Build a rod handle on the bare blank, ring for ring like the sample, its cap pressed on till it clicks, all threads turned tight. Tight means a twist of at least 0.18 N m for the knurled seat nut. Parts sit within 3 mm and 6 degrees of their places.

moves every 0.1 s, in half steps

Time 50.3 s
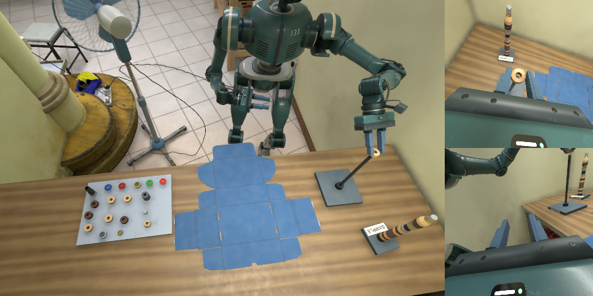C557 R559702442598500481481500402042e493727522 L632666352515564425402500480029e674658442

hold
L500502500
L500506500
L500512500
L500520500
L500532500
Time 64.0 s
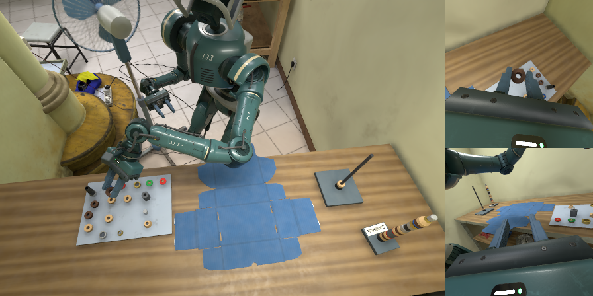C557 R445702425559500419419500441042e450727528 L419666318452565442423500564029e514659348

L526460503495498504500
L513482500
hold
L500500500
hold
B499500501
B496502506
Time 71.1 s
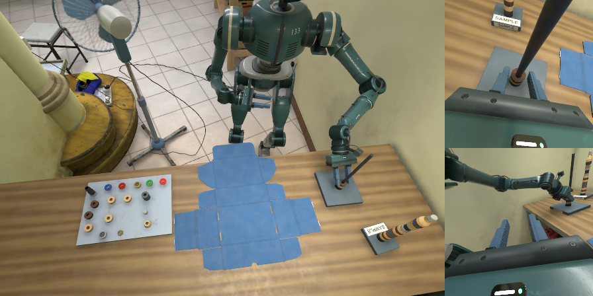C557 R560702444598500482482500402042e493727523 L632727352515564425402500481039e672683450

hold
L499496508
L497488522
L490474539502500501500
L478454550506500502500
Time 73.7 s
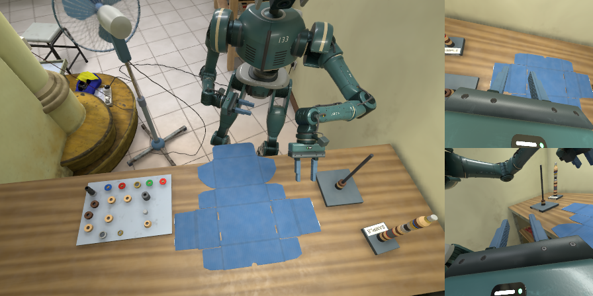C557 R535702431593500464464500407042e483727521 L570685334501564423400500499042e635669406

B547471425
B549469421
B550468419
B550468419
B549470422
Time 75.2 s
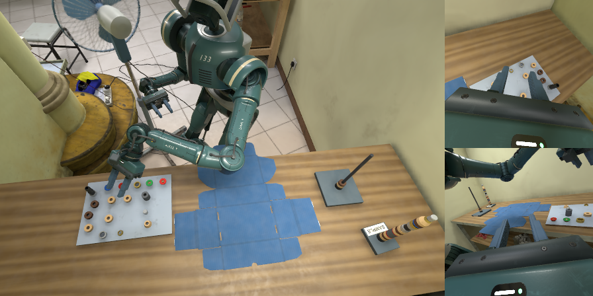C557 R442702424556500417417500444042e451727528 L415685325457564437417500556042e510669347

hold
hold
hold
hold
L492514497
L481532494500502500500
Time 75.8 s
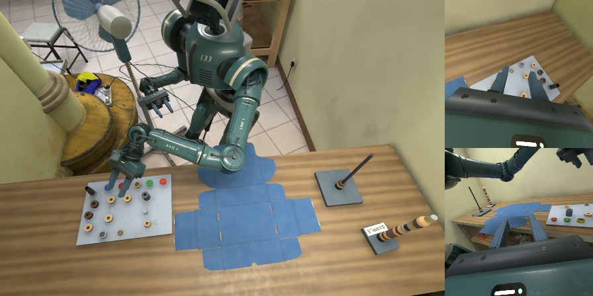C557 R443702424556500417417500444042e452727528 L415686325457564436417500556042e510669347

L466556491500506500500
L457572487500508500500
L448586487500512500500
L445596486500516500500
L444598484500520500500
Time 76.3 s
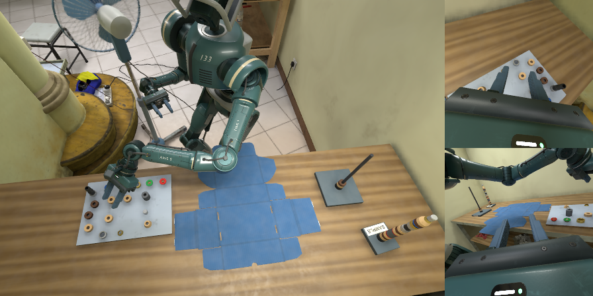C557 R443702424556500417417500444042e452727528 L403705321452565441422501563042e504676351

L447598485501520502500
L450592486501520502500
L458584488498518501500
L470566491498512501500
L483544493
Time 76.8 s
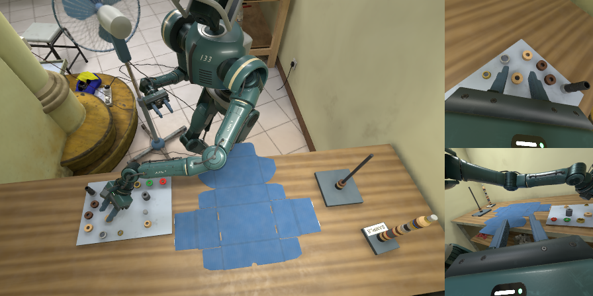C557 R443702424556500417417500444042e452727528 L391728318443564448433501574042e496683357

L494522497501502502500
hold
hold
hold
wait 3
L502498499
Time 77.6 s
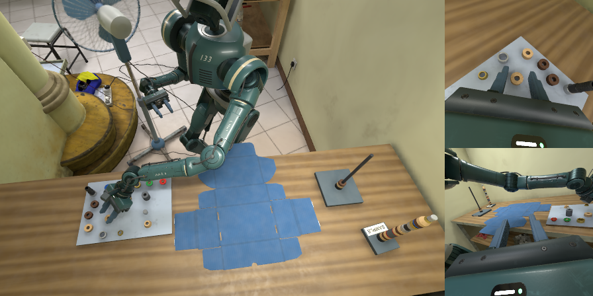C557 R443702424556500417417500444042e452727528 L391730317442564449434500575042e495684358

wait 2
L500500500
hold
L498508501
L496522500
L496532500
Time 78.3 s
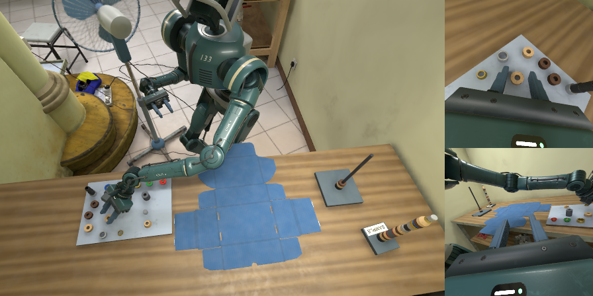C557 R443702424556500417417500444042e452727528 L390732317442564449434500575042e495685359

L500530500
L501520502
hold
hold
L500500500500500500481
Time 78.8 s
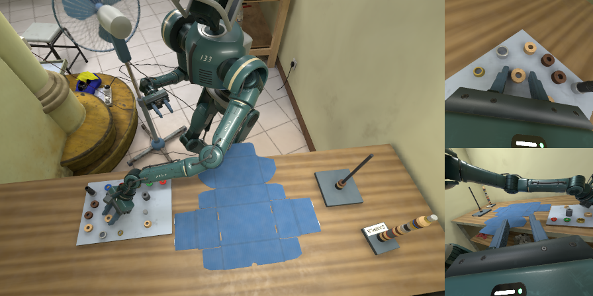C557 R443702424556500417417500444042e452727528 L390736317442564449434500575042e494686360

hold
hold
hold
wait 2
L499496498500500500493
L499482498
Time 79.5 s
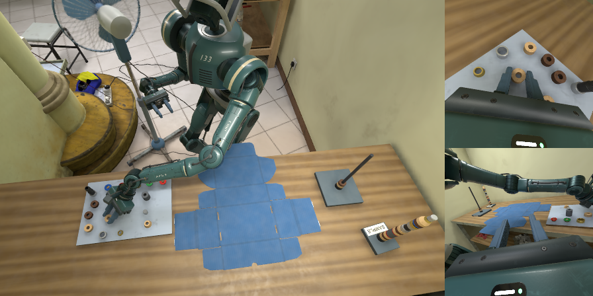C557 R443702424556500417417500444042e452727528 L390736317442564449434500575029e494686360

L502464499
L508438498503496496500
L512416496505494493500
L520400492509490491500
L527394490509488491500
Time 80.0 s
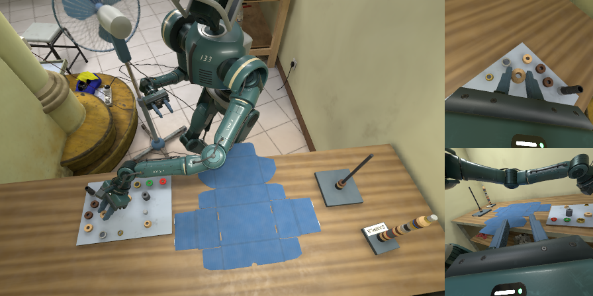C557 R443702424556500417417500444042e452727528 L393719316447568449431500572029e496678355

L534394487508488494500
L535394486504486495500
L539394484500486500500
L539394484496488502500
L540394481494490505500
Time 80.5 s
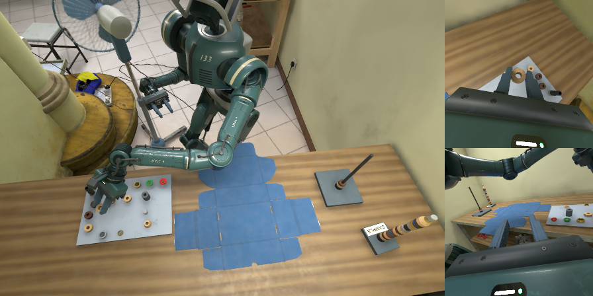C557 R443702424556500417417500444042e452727528 L402691313455570445423500564029e501667350

L540394481492490506500
L538400482492490506500
L535410484493492504500
L526432489
L517456493498500501500
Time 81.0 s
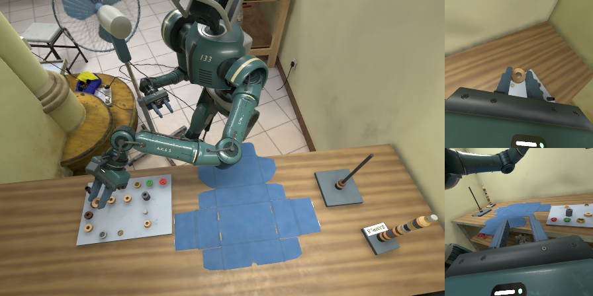C557 R443702424556500417417500444042e452727528 L412666309456565438419500558029e506658347

L509480495
hold
L500498500
hold
B499500501
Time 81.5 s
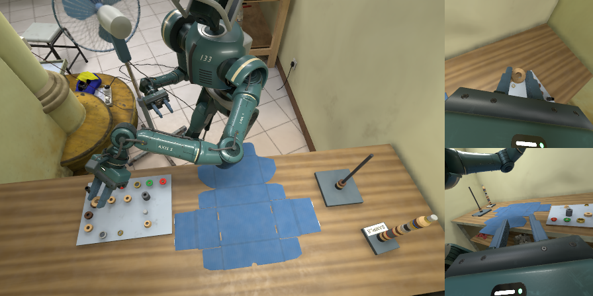C557 R443702424556500417417500444042e452727528 L413664308455564438419500558029e507657346

B496502506
B489506516
L502500499 B481510528
B473513540
B467515550
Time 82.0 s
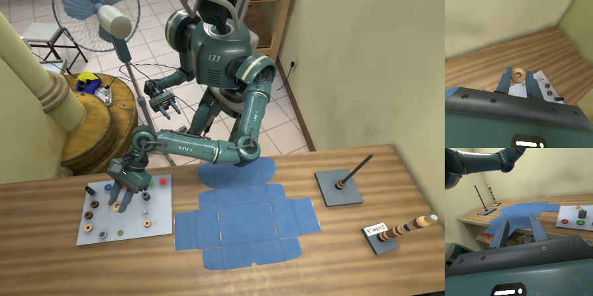C557 R454702422562500422422500438042e455727526 L433664304460565435415500552029e524657349

B461518559
B455520567
B450522573
B448523578
B447523580
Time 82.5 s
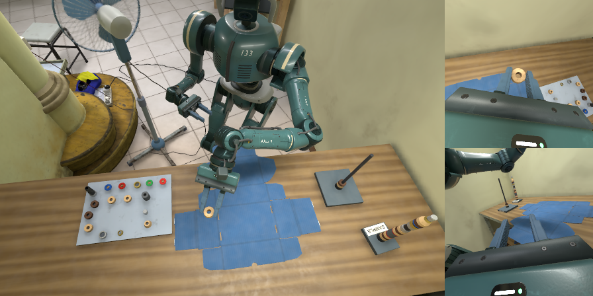C557 R493702421580500440440500420042e468727522 L502664301477564427404500530029e578657368

B446523581
B446523579
B448522576
B452521571
B457519565
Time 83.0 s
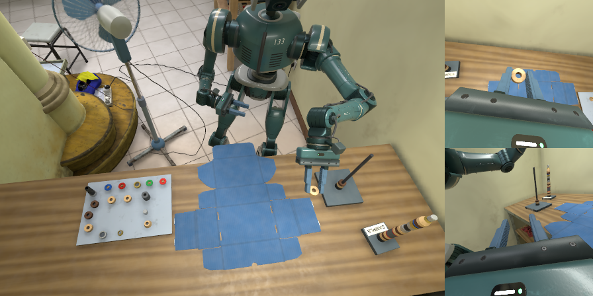C557 R532702430593500462462500407042e483727522 L572664317497564424400500504029e633657404

B462517558
B468515548
B476512537
B483508526
B491504514
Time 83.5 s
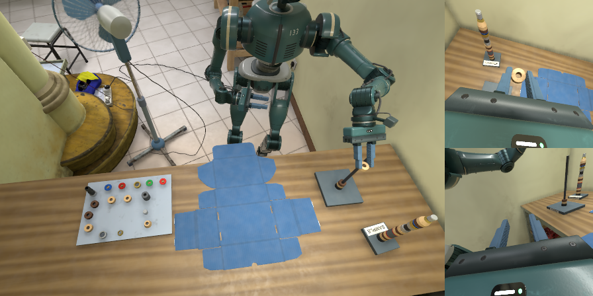C557 R558702443598500480480500402042e492727523 L618664339511564424401500485029e658657432

hold
hold
hold
hold
hold
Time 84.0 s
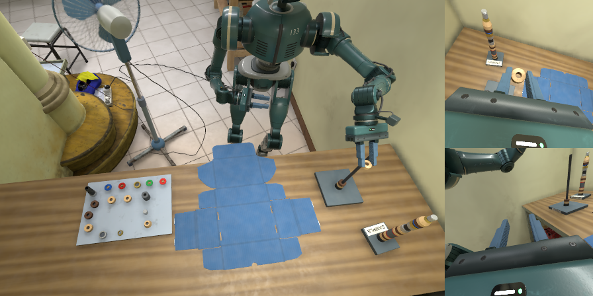C557 R559702443598500481481500402042e492727523 L619664340512564425401500484029e659657433

hold
L508500509
L517498520
L530496532500498500500
L538498541500496500500
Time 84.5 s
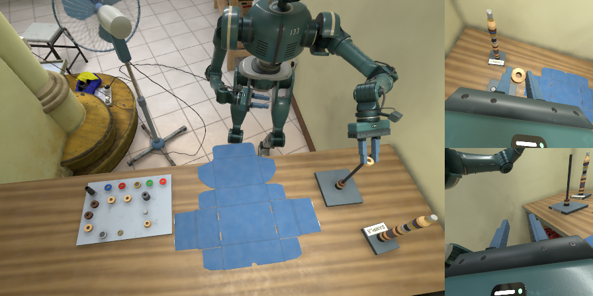C557 R559702443598500481481500402042e492727523 L623663344512564424401500484029e663657436

L542502546500496500500
L543504544500496500500
L533510529500496500500
L519514512
L508512502502498501500
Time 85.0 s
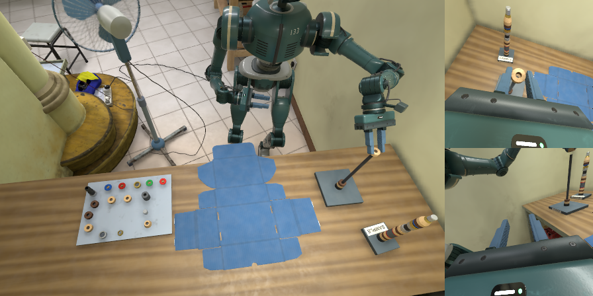C557 R559702443598500481481500402042e492727523 L632665353515564425402500481029e673659443

hold
hold
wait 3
L499500498
hold
hold
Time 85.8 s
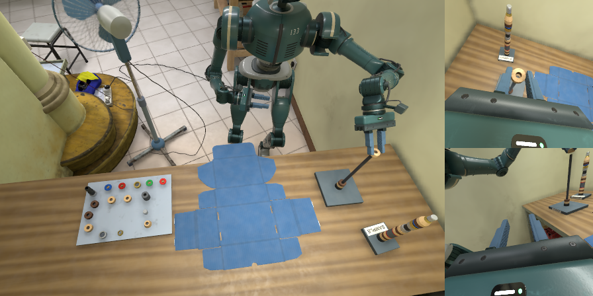C557 R559702443598500481481500402042e492727523 L632666352515564425402500480029e673659443

hold
L500502500
L499506502
L499514502
L500520500
L500528500
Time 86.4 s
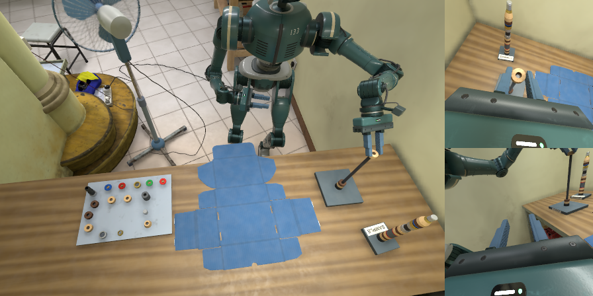C557 R559702443598500481481500402042e492727523 L632669352515565425402500480029e673660443

L500540500
L500560500
L500582500
L500596500
L500600500
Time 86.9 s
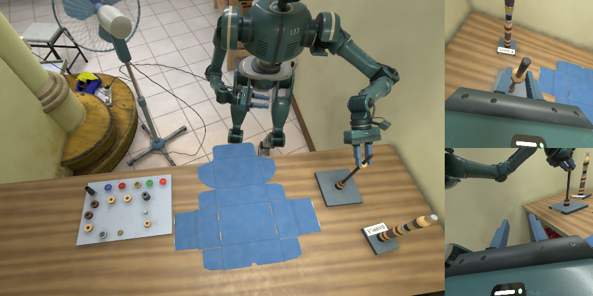C557 R559702443598500481481500402042e492727523 L632685352515565425402500480029e675667446

L500604500
L500604500500500500504
L498602499
L500598500
L500586500
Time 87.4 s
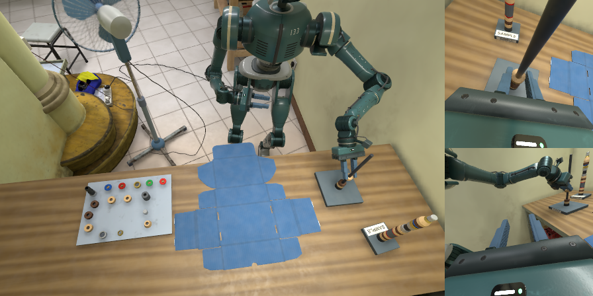C557 R559702443598500481481500402042e492727523 L632715352515565425402500480028e674677449

L498572501500500500504
L498548499
L499530502
L499512502
hold
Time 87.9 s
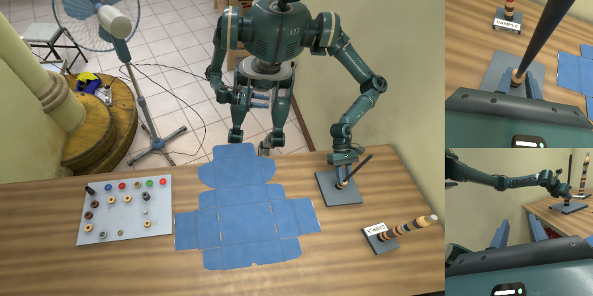C557 R559702443598500481481500402042e492727523 L632724352516564425402500480027e673681450

hold
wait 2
L500502500500500500512
hold
L500500500
hold
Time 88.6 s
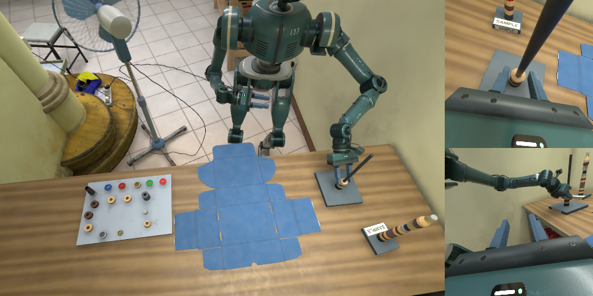C557 R559702443598500481481500402042e492727523 L632724352515564425402500480039e672682450

L498494508
L496488520
L489476536500502500500
L475462549500506500500
L457444539502512501500
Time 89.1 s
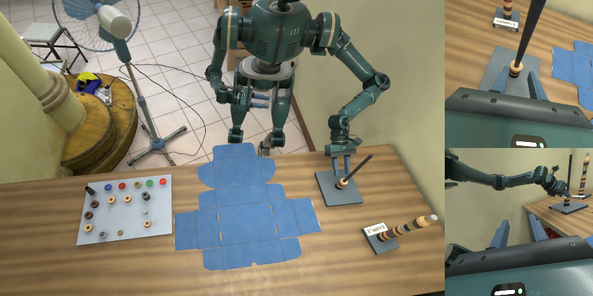C557 R559702443598500481481500402042e492727523 L628718361513564425401500483039e676680452

L438430512502518501500
L427424484502520501500
L422424468500520500500
L424426460500518500500
L426430456500516500500
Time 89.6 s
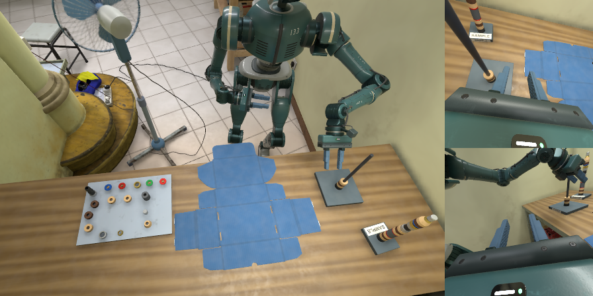C557 R559702443598500481481500402042e492727523 L609698355500565424400500500039e669674443

L429432453498512499500
L434438455498510499500
L448450463
L464464474
L479480485
